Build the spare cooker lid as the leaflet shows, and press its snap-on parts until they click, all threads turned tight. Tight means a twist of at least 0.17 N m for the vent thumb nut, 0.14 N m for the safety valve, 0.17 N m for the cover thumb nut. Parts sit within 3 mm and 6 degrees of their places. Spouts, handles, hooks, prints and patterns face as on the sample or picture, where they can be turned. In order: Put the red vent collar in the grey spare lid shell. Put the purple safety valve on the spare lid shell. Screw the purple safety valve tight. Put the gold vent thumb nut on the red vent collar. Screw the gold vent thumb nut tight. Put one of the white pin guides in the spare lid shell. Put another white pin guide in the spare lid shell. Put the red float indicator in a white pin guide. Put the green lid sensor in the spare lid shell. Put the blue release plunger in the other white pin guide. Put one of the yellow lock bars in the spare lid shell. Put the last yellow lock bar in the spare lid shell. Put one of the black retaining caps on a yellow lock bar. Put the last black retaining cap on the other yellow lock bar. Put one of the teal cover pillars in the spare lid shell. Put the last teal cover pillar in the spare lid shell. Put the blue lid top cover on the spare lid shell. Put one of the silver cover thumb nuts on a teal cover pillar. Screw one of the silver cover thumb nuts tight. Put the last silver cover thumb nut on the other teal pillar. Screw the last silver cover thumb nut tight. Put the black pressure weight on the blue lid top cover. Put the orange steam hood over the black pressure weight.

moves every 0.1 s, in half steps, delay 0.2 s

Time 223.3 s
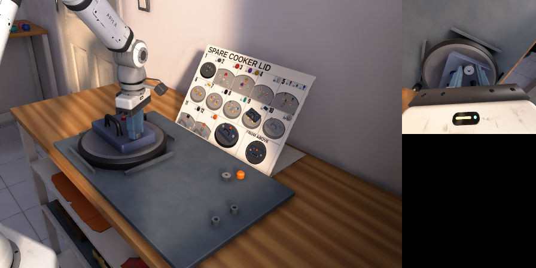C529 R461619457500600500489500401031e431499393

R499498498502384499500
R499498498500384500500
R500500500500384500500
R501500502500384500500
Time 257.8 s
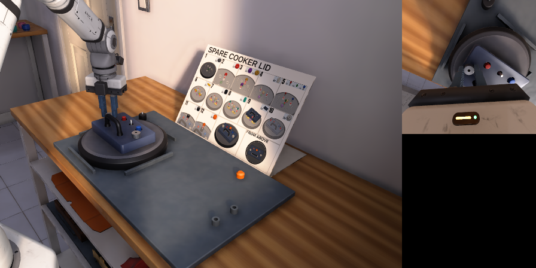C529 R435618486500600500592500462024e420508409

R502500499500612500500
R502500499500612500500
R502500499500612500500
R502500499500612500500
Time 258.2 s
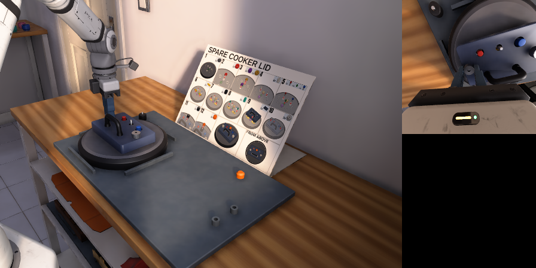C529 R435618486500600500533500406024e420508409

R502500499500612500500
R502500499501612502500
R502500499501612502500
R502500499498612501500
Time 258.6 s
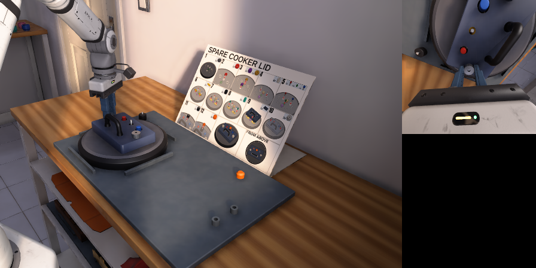C529 R435619486500600500451500413024e420508409

R502500499498612501500
R502500499498604501510
R502500499498564501508
R502500499500524500500
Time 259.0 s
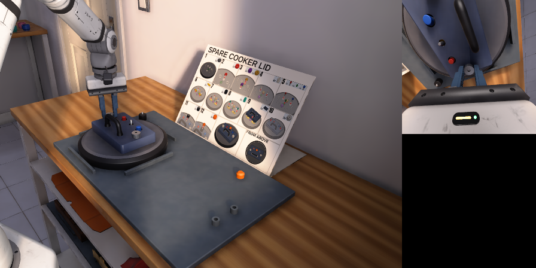C529 R435619486500600500403500478024e421508409

hold
R499500498498492501500
R497500500498452501500
R500500500500410500500
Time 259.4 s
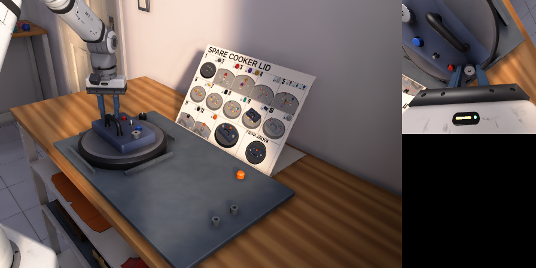C529 R435619486500600501400500496032e421508409

R500498500502392499500
R500498500502388499500
R500500500500388500500
R500500500500388500500
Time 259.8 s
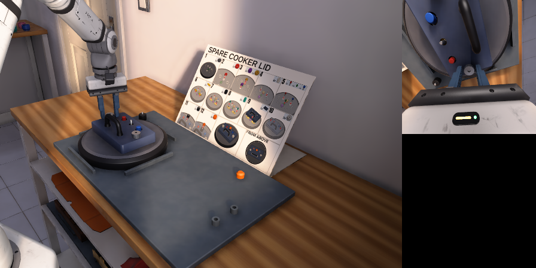C529 R435619486500600500423500436032e421508409

R500500500500388500500
R500498500502388499500
R500500500502390499500
R500500500500390500500
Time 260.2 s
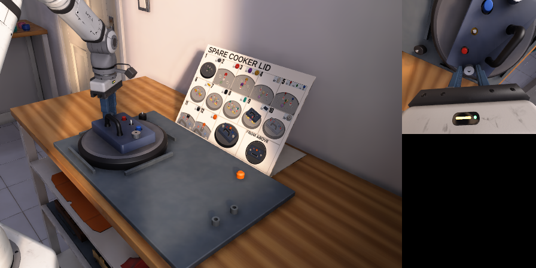C529 R435619486500600500496500400032e420508409

R499500498500388500500
R500500500500388500500
R500498500500388500500
R500500500500388500500
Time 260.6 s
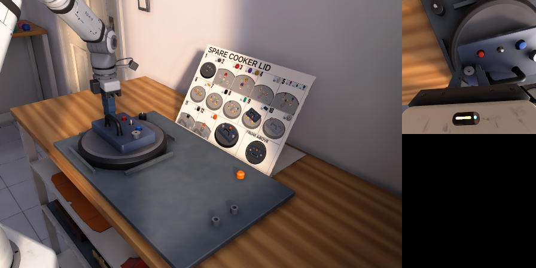C529 R435619486500600500572500431032e421508409

R500500500500388500500
R500500500500388500500
R500498500502388499500
R500498500502388499500
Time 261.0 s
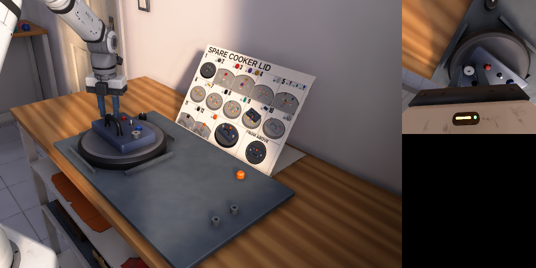C529 R435619486500600500600500508032e421509409

R499498498500388500500
R499500498500390500500
R500500500500390500500
R502500499502388499500
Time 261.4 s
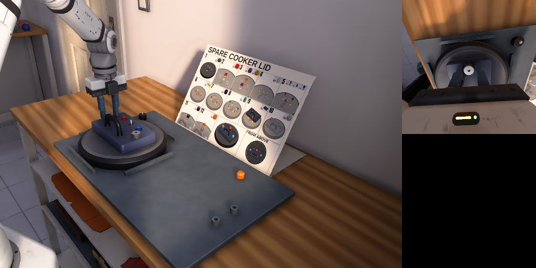C529 R435619486500600500561500580032e421509409

R500500500502388499500
R500500500500388500500
R500500500500388500500
R500500500500396500469
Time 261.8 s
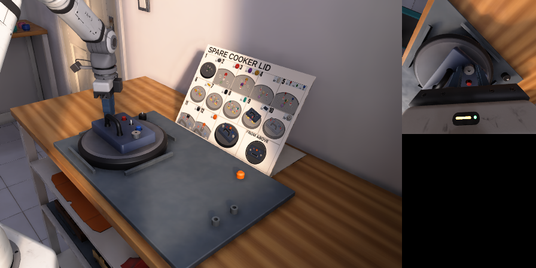C529 R435619486500600500481500598032e420509409

R500498500500436500500
R500498500501476502500
hold
hold
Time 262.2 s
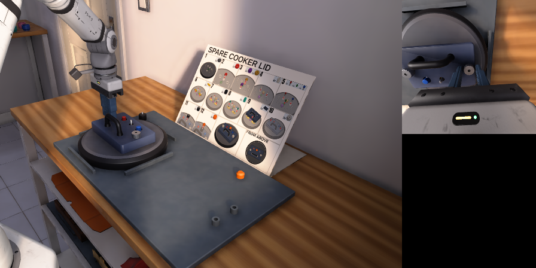C529 R435619486500600500429500570025e421509409

hold
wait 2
R502500499500548500500
R502500499500594500500
R500500500500610500500
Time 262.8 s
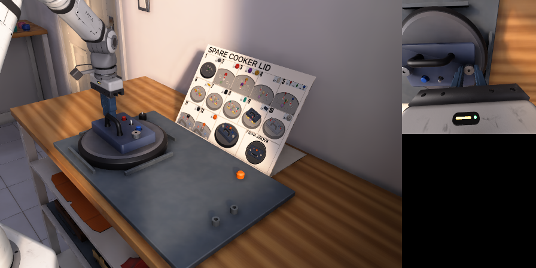C529 R435619486500600500439500579024e421509409

R500500500500612500500
R500500500498612501500
R500500500498610501500
R500500500498610501500
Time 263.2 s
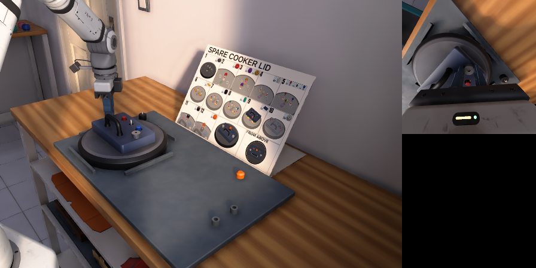C529 R435619486500600500518500598024e421508409

R500500500498612501500
R500500500498612501500
R500500500498612501500
R500500500498612501500
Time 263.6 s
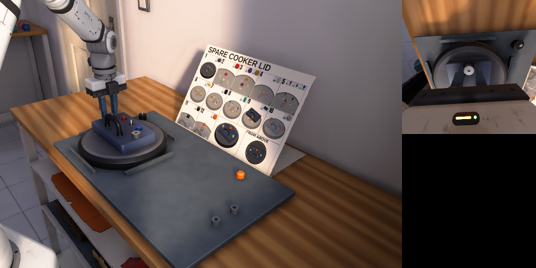C529 R435619486500600501585499553024e420508409

R500500500498612501500
R500500500500612503500
R500500500500612503500
R500500500500610503500
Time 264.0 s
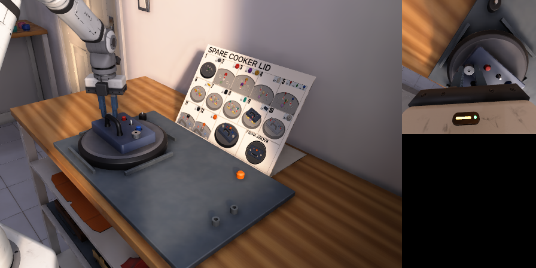C529 R435619486501600500596499472024e420508409

R500500500500610503500
R500500500501612502500
R502500499500612500500
R502500499500612500500
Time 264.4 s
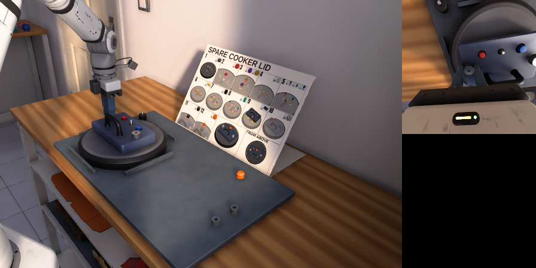C529 R435619486500600500543500410024e420509409

R502500499500612500500
R502500499500612500500
R502500499500610500500
R502500499500612500500
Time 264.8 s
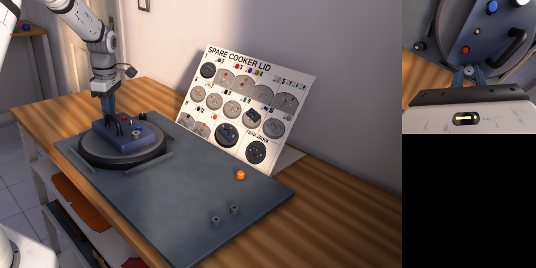C529 R435619486500600500462500408024e420509409

R500500500500606500500
R498500501500566500500
hold
R500500500500506500500
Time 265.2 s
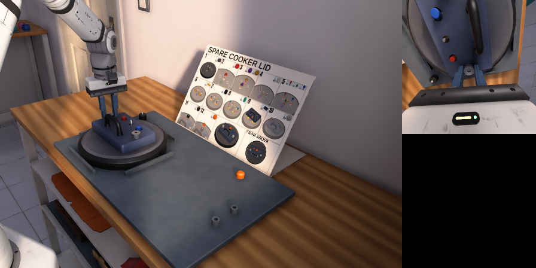C529 R435619486500600500412500452024e420509409

hold
R502500499500504500510
R502500499500502500508
hold
hold
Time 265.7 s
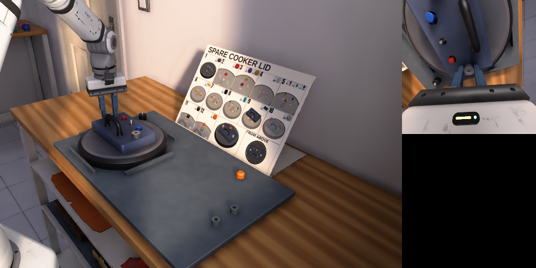C529 R435619486500600500411500454024e420509409

hold
hold
R500486500
R501476504500500500508
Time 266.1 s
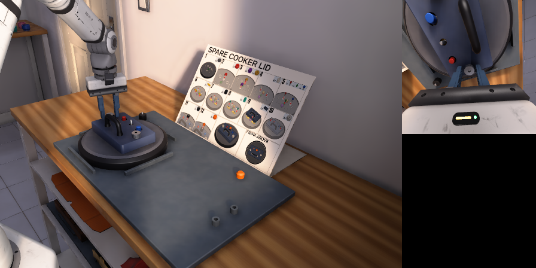C529 R435619486500600500411500454032e421509409

R511474522
R528480544
R546494571500498500500
R555508589501496502500
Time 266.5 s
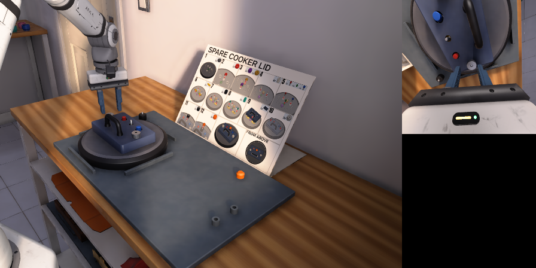C529 R438614490500600500411500454040e422510410

R557524595501494502500
R556532591500494500500
R545534573
R533534553
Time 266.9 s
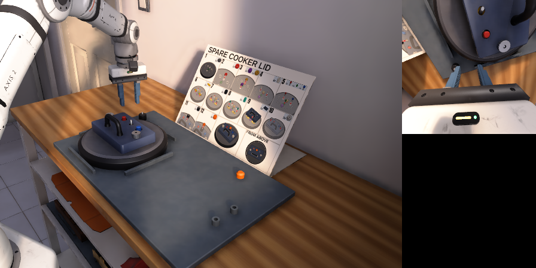C529 R450618510499600499413499451040e429528425

R519530528
R508524511
R501512502
hold
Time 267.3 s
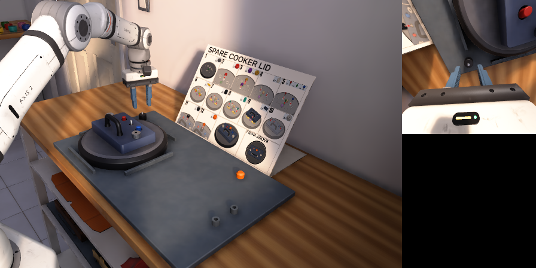C529 R455625517500600500413500451040e432540431

hold
hold
hold
R499512498500500500477
R499524498
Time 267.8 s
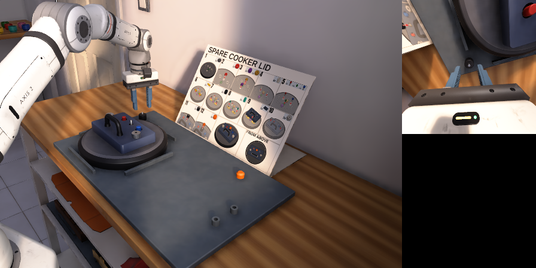C529 R455625517500600500413500451040e432540431

R499528498
R500520500
R500510500
hold
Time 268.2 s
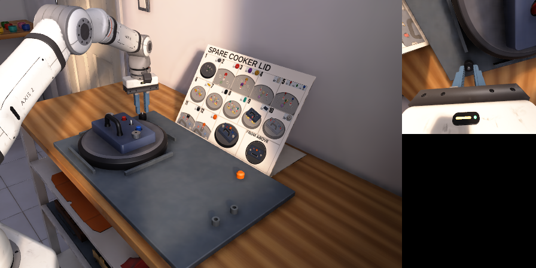C529 R455630517500600500413500451017e432542432

hold
R500498500500500500483
hold
hold
hold
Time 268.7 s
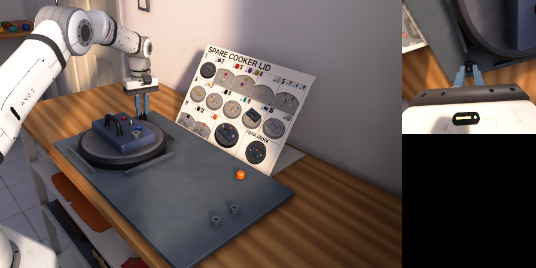C529 R455631517500600500413500451013e432542432

hold
hold
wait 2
R500486497
R500472490
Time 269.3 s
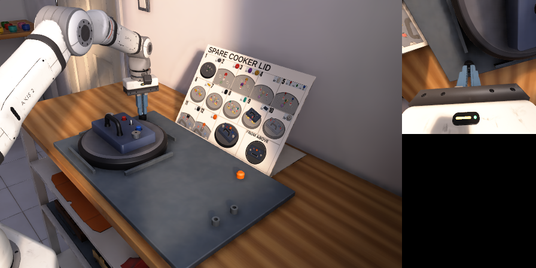C529 R455631517500600500413500451007e432542432

R497456467
R497446440
R496436415
R497436400
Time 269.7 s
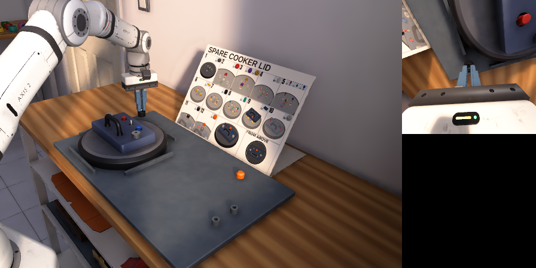C529 R455622510500600500413500451007e431531426

R496442392
R496450395
R496464408
R496478425
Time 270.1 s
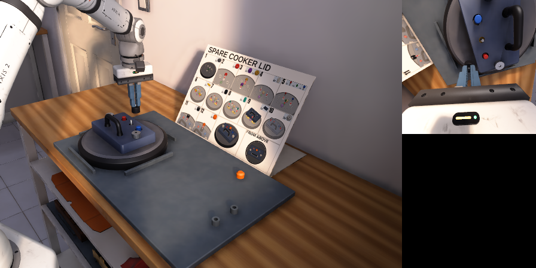C529 R454610488500600501413500451007e429510408

R498494451
R501506474
R500510490
R500508497
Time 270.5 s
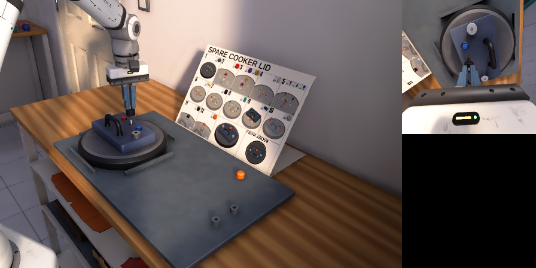C529 R453608477500600500413500451007e427503400

R500504500
hold
hold
hold
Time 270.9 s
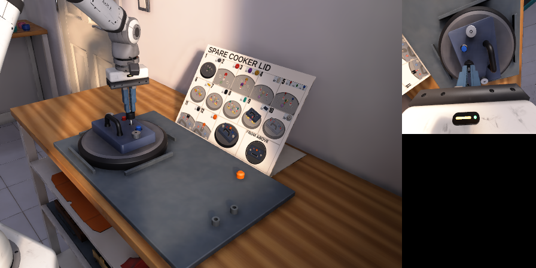C529 R454609476500600500413500451007e427503400

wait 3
R500506500
R500514500
R500518500
R500518500
R499516498
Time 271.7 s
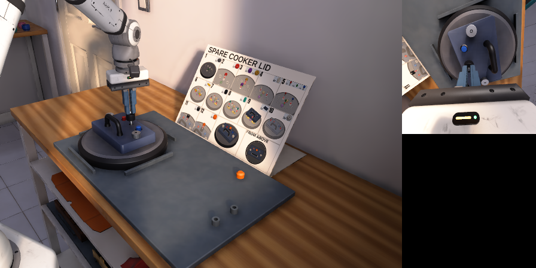C529 R454611477500600500413500451007e428504401

R499514498
R500508500
hold
R500504500500500500500
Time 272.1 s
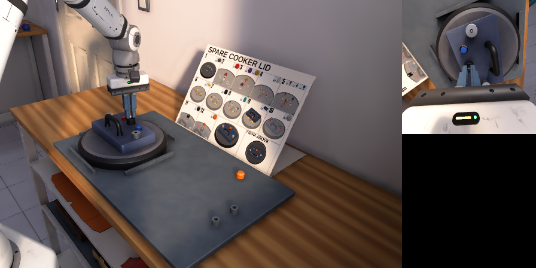C529 R453614477500600500413500451007e428505402

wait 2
R500510500
R500516500
R500524500
R500530500
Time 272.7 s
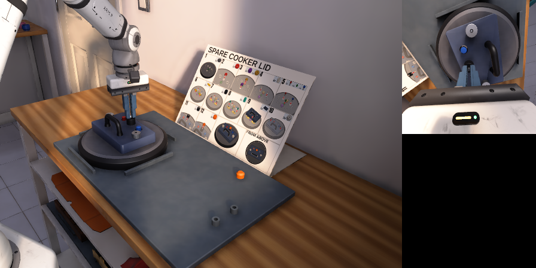C529 R453614477500600500413500451007e428505402

R500536497
R500540497
hold
hold
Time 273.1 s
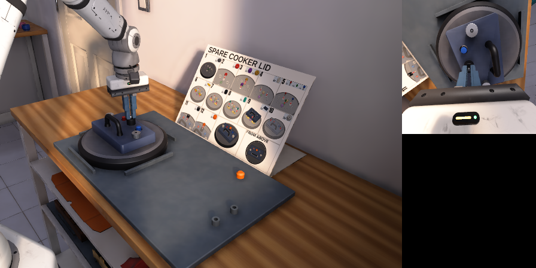C529 R454614477500600501413501451007e428505403

R500528497
R500518497
R500508497
R499498498
R499496498
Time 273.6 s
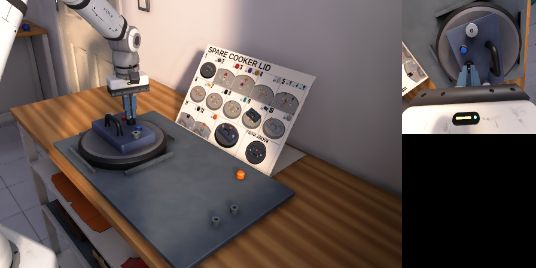C529 R454614477500600501413500451007e428505402

hold
hold
R499496498500500500510
R499496498500500500508
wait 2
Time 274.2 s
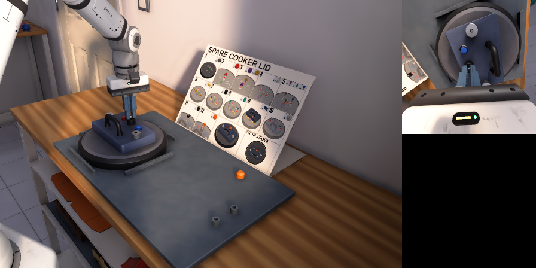C529 R454614477500600500413500451007e428505402

hold
hold
hold
hold
R506488498
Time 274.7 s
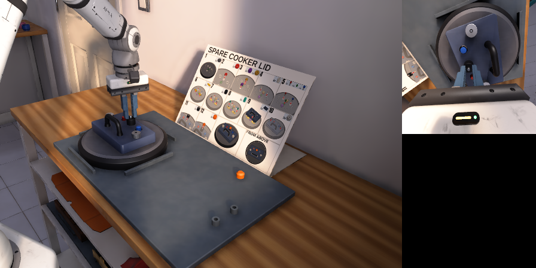C529 R453614476500600500413500451015e428505402

R515480494500500500520
R539482478
R568494464
R595504451
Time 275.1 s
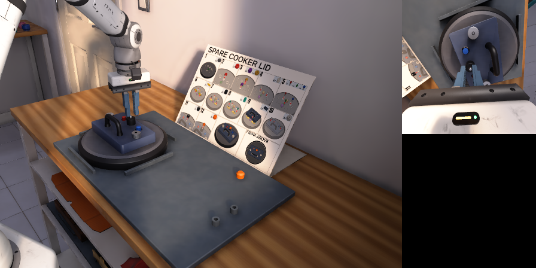C529 R457611474500600500413500451016e429503400

R609510442500498500500
R614514439
R617518439
R615520440
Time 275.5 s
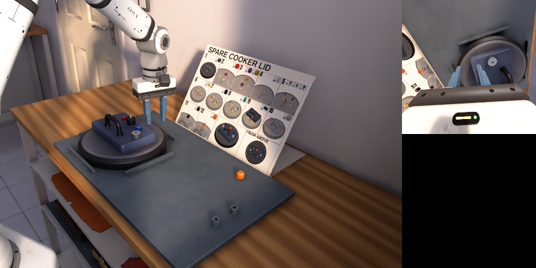C529 R480613463499600500413500450035e439504395

R614522442
R614522442
R614526442499498498500
R612528443
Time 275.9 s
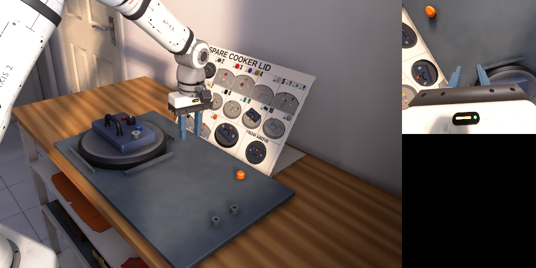C529 R505617450499600500413500450035e452508392

R608528444
R591528451
R569526463
R542524479
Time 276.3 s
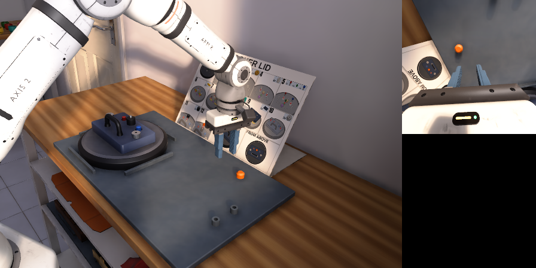C529 R528624438499600500414499449035e466516389

R518522491
R506512498
hold
hold
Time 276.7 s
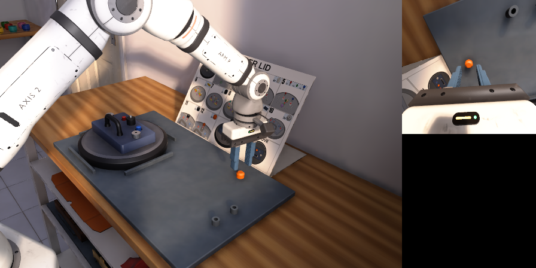C529 R534628435500600500414500449035e470519388

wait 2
R500508500
R500518500
R500526500
R500528500
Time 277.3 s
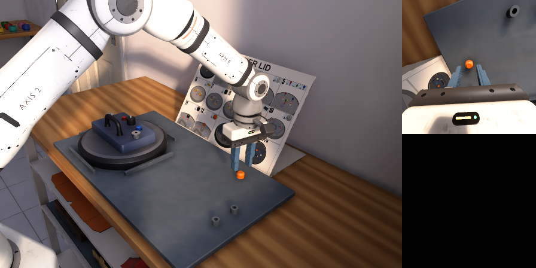C529 R534629435500600500414500449035e471520389

R499524498
R499516498
R500506500
hold
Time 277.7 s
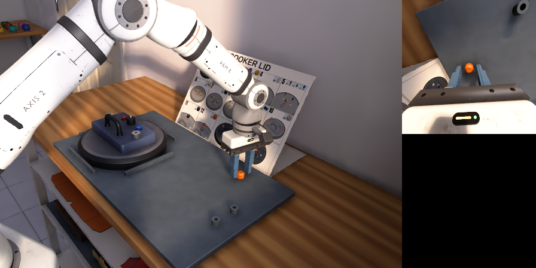C529 R534635434500600500414500449035e472522390

R500500500500500500465
hold
hold
hold
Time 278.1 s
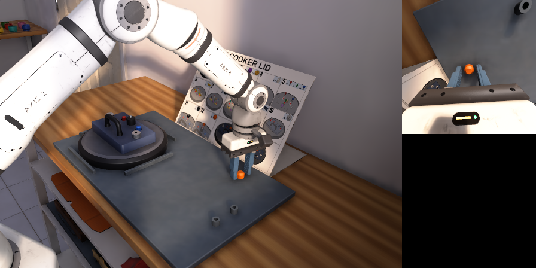C529 R534635435500600500414500449032e472523390

hold
hold
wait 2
R497486502
R489472506
